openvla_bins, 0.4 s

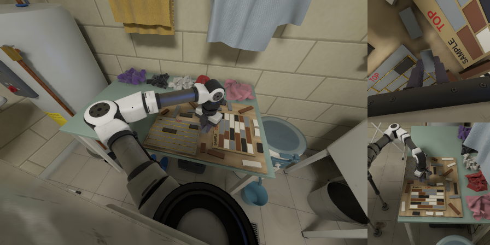R 109 30 618, 0 65 76, 76 49 -42, 22. Base. Camera 1321, 0 -66 -76

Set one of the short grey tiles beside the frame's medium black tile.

77 118 124 129 164 172 0 128 128 128
